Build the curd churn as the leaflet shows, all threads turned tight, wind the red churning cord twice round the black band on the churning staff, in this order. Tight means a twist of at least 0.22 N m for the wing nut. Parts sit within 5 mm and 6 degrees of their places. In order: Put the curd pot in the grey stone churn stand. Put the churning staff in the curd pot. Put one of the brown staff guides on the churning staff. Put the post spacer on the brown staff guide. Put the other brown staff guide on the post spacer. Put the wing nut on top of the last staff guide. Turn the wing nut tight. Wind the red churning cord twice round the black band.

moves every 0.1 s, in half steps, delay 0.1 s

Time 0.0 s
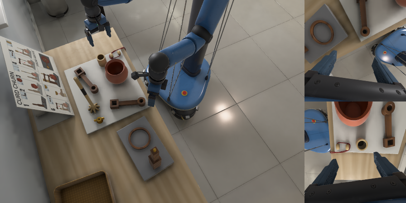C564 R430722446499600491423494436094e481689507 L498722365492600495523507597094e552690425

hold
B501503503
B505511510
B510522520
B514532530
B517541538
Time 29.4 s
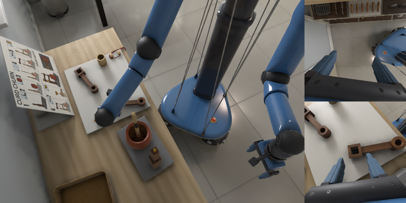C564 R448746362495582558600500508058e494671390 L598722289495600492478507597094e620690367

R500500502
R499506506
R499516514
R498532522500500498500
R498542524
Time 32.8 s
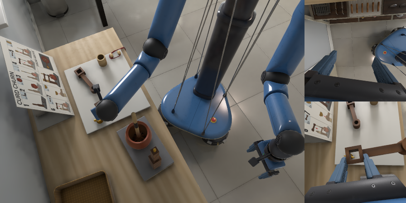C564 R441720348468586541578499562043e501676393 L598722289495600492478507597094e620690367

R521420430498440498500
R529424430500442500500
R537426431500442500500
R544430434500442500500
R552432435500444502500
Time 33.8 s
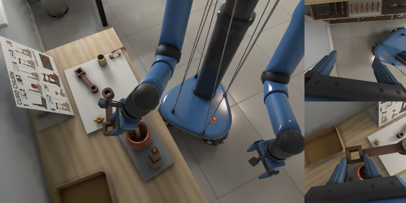C564 R465681312448585491482499598043e514673383 L598722289495600492478507597094e620690367

R585460448497464506500
R581466449498468504500
R573472453498474502500
R554480463498482502500
R533488475500488502500
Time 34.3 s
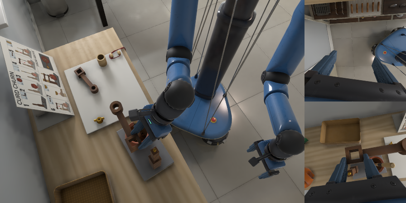C564 R488671297451582473451500587043e523669378 L598722289495600492478507597094e620690367

R513494489
R502498498
hold
hold
R514500505
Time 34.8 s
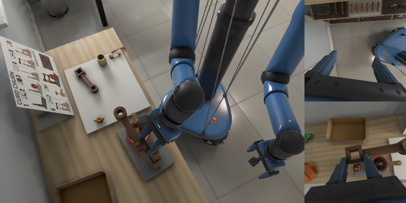C564 R492669294451582470447500585043e525668376 L598722289495600492478507597094e620690367

R529504511
R545512516
R548520519
R533532513
R512540505
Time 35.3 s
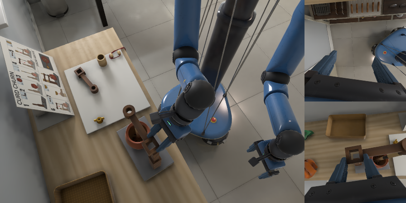C564 R501672297451582470447500585043e529671380 L598722289495600492478507597094e620690367

R502552500500502500500
R500556496
R500548498
R500532500
R502520502
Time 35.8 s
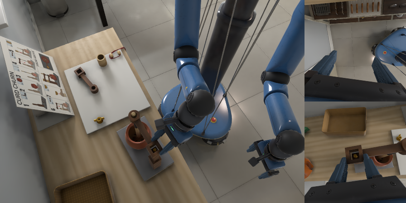C564 R502686297451582470448500585043e530676385 L598722289495600492478507597094e620690367

R500512500
R500506500
hold
hold
R500512500
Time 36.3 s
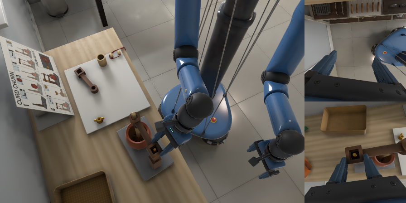C564 R502689297451582470448500585043e530677386 L598722289495600491478507597094e620690367

R500528500
R500546502
R500560502
R500564500
R500564500
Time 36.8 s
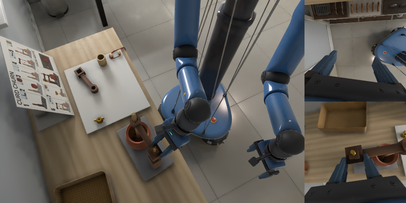C564 R502699297451582470448500585043e530679389 L598722289495600491478507597094e620690367

R502562500
R502558502
R500542502
R500522500498500500511
R500508500
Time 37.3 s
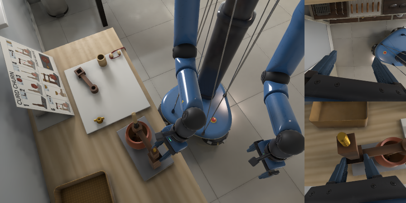C564 R502715297451582470448500585043e530681393 L598722289495600491478507597094e620690367

hold
hold
R500500500
hold
hold
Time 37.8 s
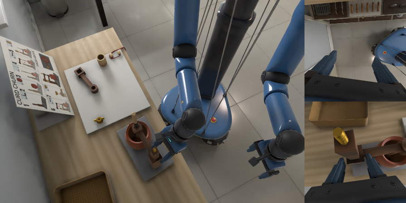C564 R502716297451582470448500585054e530682394 L598722289495600492478507597094e620690367

hold
R508488505 L498498496499502508500
R515474511502500500500 L497496492498502518500
R523458528502500498500 L491490485497504534500
R526450545505498494500 L486486479495508552500
R500464566509494487500 L480480474494512568500
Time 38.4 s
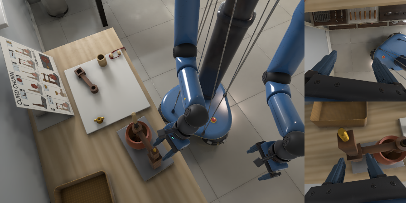C564 R505711300452582470448500585054e531682395 L597721287480598491480505598094e622690367

R470486584514492481500 L479472472493512576500
R451502588512494481500 L480468474493512570500
R444510587509496485503 L482472478494510560500
R440514587509500489500 L489480485496506542500
R442516585507506493500 L495488491498504524500
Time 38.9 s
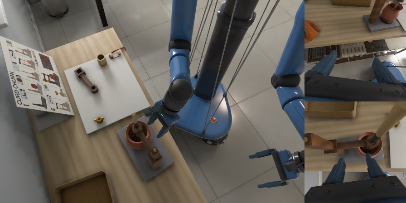C564 R498707321466591475443501582054e526688408 L591714280426566492489500599094e630689364

R442516585504510496500 L498494496499502512500
R442518585502512500500
R442520585497516506500
R440522585495522510500
R440526583495526514503
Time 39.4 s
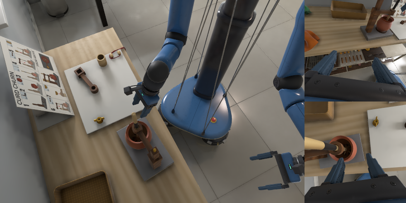C564 R481712345466592480451500587057e524693425 L591713279418557492491500600094e631689362

R440528581494528518500
R438530581494534520500
R438532581494538524505
R436538576495540528500
R435544572497542528500
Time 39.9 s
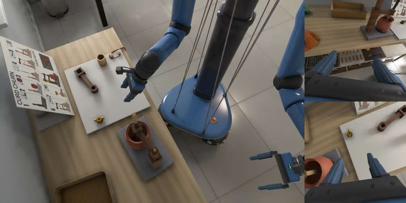C564 R464720368447584488479500598062e531695443 L591713279418557492491500600094e631689362

R436548562500540524500
R441548549502536520500
R455536530501526512500
R472522515499514506503
R489510507500506504500
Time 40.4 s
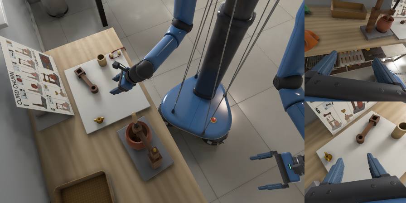C564 R448732383431572509513500599062e532695445 L591713279418557492491500600094e631689362

R498502502
hold
hold
hold
hold
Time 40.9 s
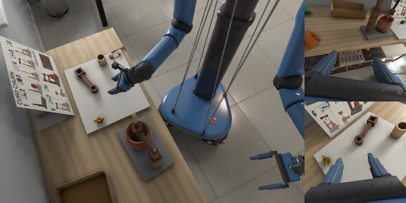C564 R447734384430571511515500599065e532695444 L591713279418557492491500600094e631689362

B499498495
B496494481
B493489464
B490485451
L493496507 B488483446
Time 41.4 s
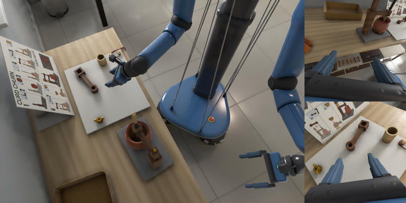C564 R441733398431570517523500597065e531695450 L577713282418557499499500600094e625689362

B489485450
B492489462
B496494480
hold
hold
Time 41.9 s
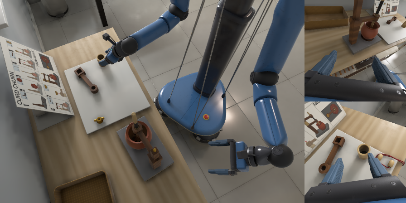C564 R433734426434571525536501593065e530695466 L551712293419558510512501599094e609689365

hold
hold
hold
hold
hold
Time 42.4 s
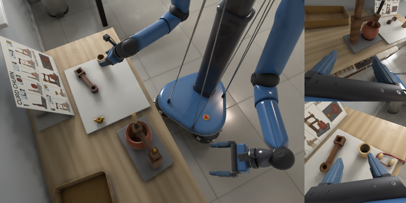C564 R433734425434571525536500593065e530695466 L552713292419557510512500599094e609689365

hold
hold
R495504510
R490512523
R482520538
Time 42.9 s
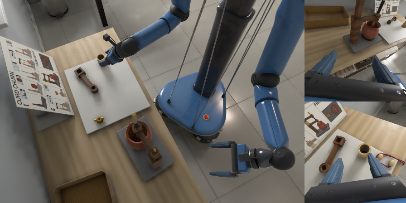C564 R433734426434571525536500593065e530695466 L552713292419557510512500599094e609689365

R477524550
R480520542
R488512525
R495506512
hold
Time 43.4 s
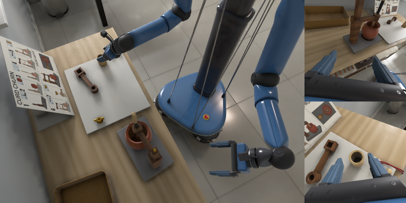C564 R428739436434571525536500593065e532694467 L552713292419557510512500599094e609689365

hold
hold
R494510503
R485524505
R479542508500500498500
R477554510
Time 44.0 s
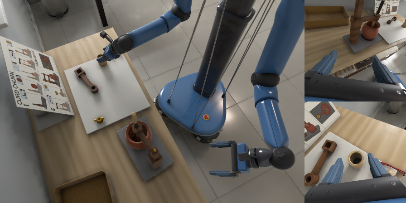C564 R427742437434571525536500593065e532695466 L552713292419557510512500599094e609689365

R485550507
R496534502
R502516500
R502504500
hold
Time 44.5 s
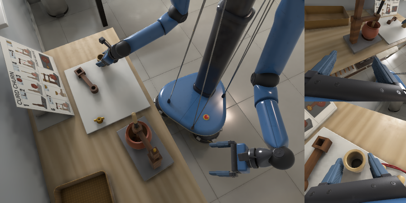C564 R423753438434571526536500593065e529695464 L552713292419557510512500599094e609689365

R500500500500500500460
R500500500500500500460
R500500500500500500460
R500500500500500500460
R500500500500500500490
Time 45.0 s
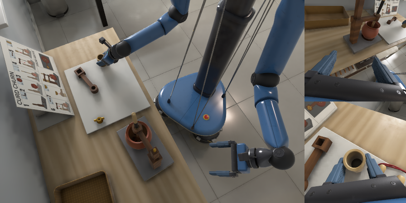C564 R423753438434571525536500593049e529695464 L552713292419557510512500599094e609689365

R500500500500500500490
R500500500500500500490
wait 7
R500484502
R500468498
R504448478500496500500
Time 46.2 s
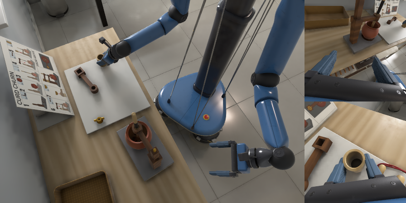C564 R423752438434571525536500593048e529695464 L552713292419557510512500599094e609689365

R510434457502490500500
R514430435500488500500
R518434419500488500500
R518438413500486500500
R520440414500486500500
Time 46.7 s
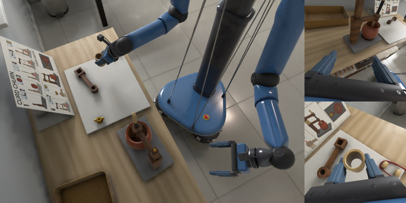C564 R427735425432571520528499596048e528695464 L552713292419557510512500599094e609689365

R522440412498488500500
R522440412498488500500
R522440412500486498500
R525442410500486498500
R525444410500486500500
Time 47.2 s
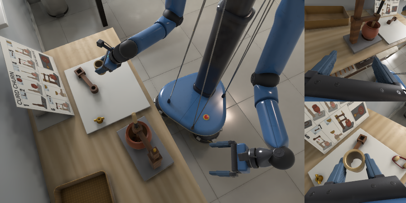C564 R433718401431571511516499599048e521694456 L552713292419557510512500599094e609689365

R526444412500486500500
R528444412500486500500
R529446410498486500500
R529446410498486500500
R530446412500486500500
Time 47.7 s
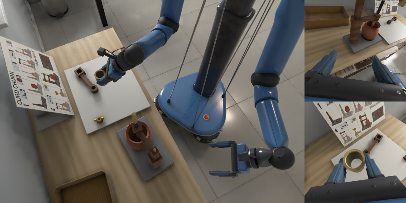C564 R441703376430571502502500600048e515691441 L552713292419557510512500599094e609689365

R533448411500486500500
R535450411500486500500
R537450411500484500500
R537450411498484498500
R539452411498484500500
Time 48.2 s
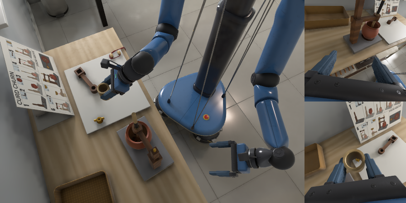C564 R450689350430571493489499599048e513684422 L552713292419557510512500599094e609689365

R543454412500482500500
R547456412500482500500
R549458412498482500500
R551460412498480500500
R554464413500480500500
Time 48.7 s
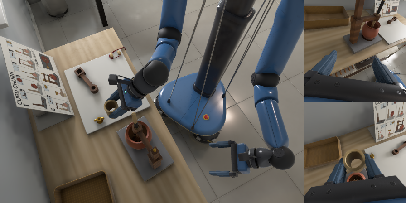C564 R462676326432571481473499596048e515673405 L552713292419557510512500599094e609689365

R560470415500478500500
R568476418498476500500
R575488425498476500500
R581500431498474500500
R585516448498474498500
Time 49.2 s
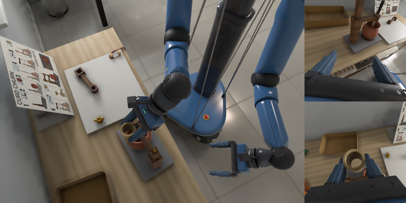C564 R480669302438571468453499588048e522662393 L552713292419557510512500599094e609689365

R582528466500476498500
R560530484500482500500
R535522495498490500500
R516512502
R504502502500498500500
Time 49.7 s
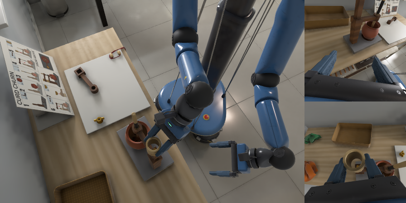C564 R498675293445571456438500578048e528663394 L552713292419557510512500599094e609689365

hold
hold
R500500500
hold
R500506502
R498518502
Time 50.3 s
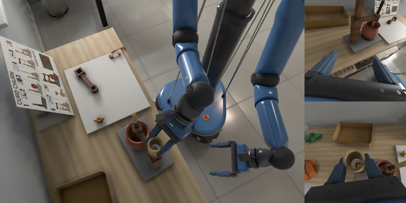C564 R499676294445571456437500578048e529663394 L552713292419557510512500599094e609689365

R498532504
R498542504
R500540502
R500526500
R502524500
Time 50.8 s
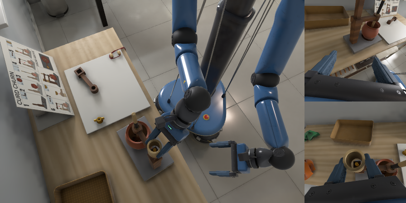C564 R498685294445571456437500578048e528666397 L552713292419557510512500599094e609689365

R500536502
R500550502
R500558500
R502558500
R502556500
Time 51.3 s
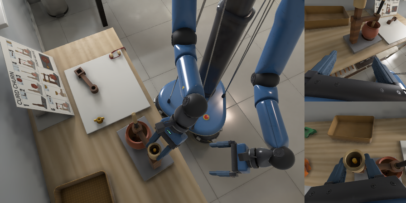C564 R498697294445571456437500578048e528668399 L552713292419557510512500599094e609689365

R500544500
R500528500
R500514500500500500512
hold
hold
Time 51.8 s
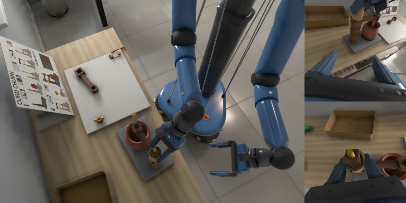C564 R498707294445571456437500578048e528670400 L552713292419557510512500599094e609689365

hold
hold
hold
hold
hold
R500498502
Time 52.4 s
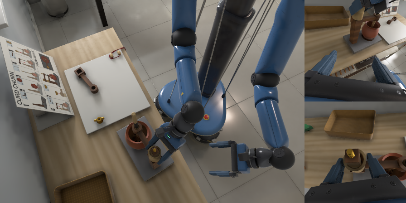C564 R498707294445571456437500578060e528669400 L552713292419557510512500599094e609689365

hold
hold
hold
R509488509
R519474516
R534456527
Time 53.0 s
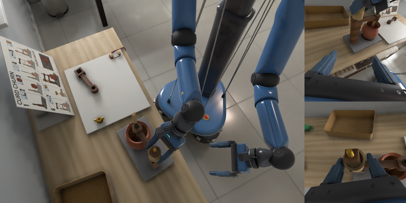C564 R499706295445571456437500578060e529670401 L552713292419557510512500599094e609689365

R542444542502502500500
R523466571505514494500
R497494594507528489500
R470514602509534487500
R452524600509534487500
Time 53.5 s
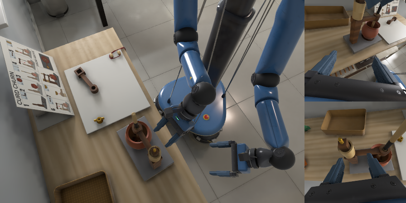C564 R505697311444575463445501584060e531677409 L552713292419557510512500599094e609689365

R443528597507534487500
R439528593505534488500
R435530588505532488500
R434530586505532490500
R432530582503532490500
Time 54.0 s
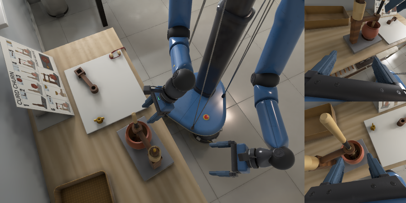C564 R490704337446583485473501596060e525684420 L552713292419557510512500599094e609689365

R430532580503532490500
R426534577503530492500
R427534575501530492500
R425534571501530492500
R425534569501528494500
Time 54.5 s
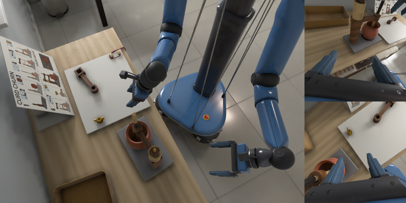C564 R470714358452588501503500600060e518688431 L552713292419557510512500599094e609689365

R425534567499526494500
R423536567499528494500
R422536565500528496500
R422536563500526496497
R422536561498526496497
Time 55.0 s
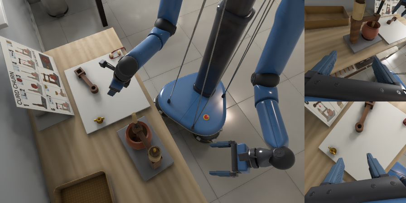C564 R448724377460591513529499596060e511690437 L552713292419557510512500599094e609689365

R422536559498526498497
R420536559498524498500
R420536559498524498500
R420536559498526498500
R422538559498524498500
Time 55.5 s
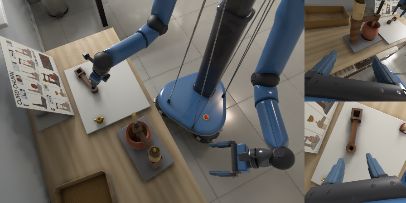C564 R426734394467592520552499585057e502688438 L552713292419557510512500599094e609689365

R422536559498524500500
R422536559498524500500
R426534559498522498500
R434532556498518498500
R454522542498514500500
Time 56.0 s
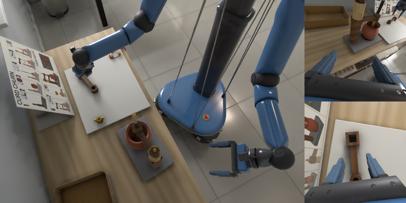C564 R405745411475593526571499571057e487681438 L552713292419557510512500599094e609689365

R473512526498508500500
R487504511
hold
hold
hold
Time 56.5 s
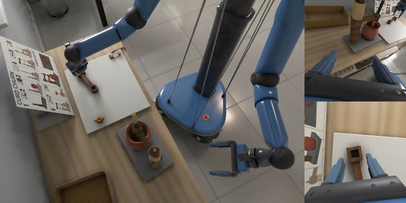C564 R397749418478594526575499566057e480678438 L552713292419557510512500599094e609689365

hold
hold
R496508504
R493518509
R489532515
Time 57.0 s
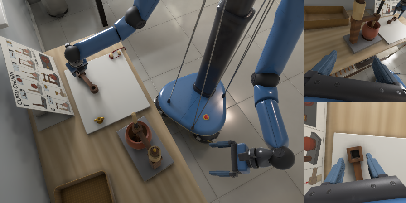C564 R397750418478594526575499566057e479677438 L552713292419557510512500599094e609689365

R486544517
R489538511
R496526504
R500512500
hold
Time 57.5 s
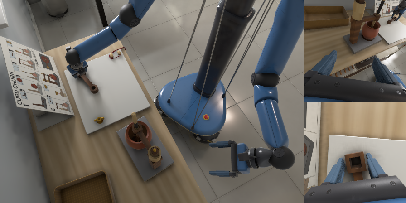C564 R394759421478594526575499566057e474673437 L552713292419557510512500599094e609689365

hold
R500498500500500500460
R500500500500500500460
R500500500500500500460
hold
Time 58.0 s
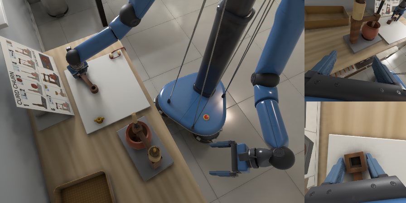C564 R394759421478594526575499566051e474673437 L552713292419557510512500599094e609689365

R500500500500500500490
R500502502500500500490
R500502502500502500490
R500502502500502500490
hold
hold
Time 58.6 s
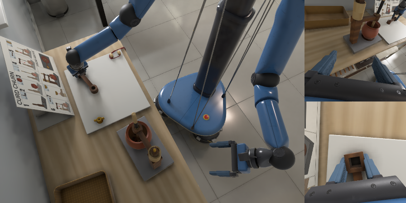C564 R394759421478594526576500565044e474673437 L552713292419557510512500599094e609689365

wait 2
R500488500
R504472498500502500500
R519452486498514500500
R537440471500530500500
R551442453500546500500
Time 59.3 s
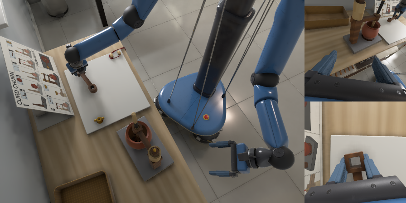C564 R397752419480594527581500559044e478676438 L552713292419557510512500599094e609689365

R559448433500556500500
R558454421500560498500
R556456417500560498500
R556458417500562498500
R554456417500562498500
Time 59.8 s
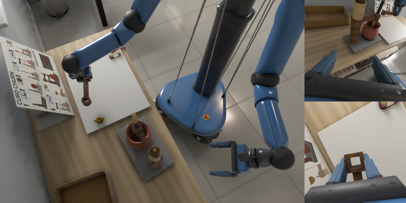C564 R413738399496594534600501510044e479673428 L552713292419557510512500599094e609689365

R554454417500562498500
R554454415500562498500
R552452415500562500500
R553450413498562500500
R552450415498562498500
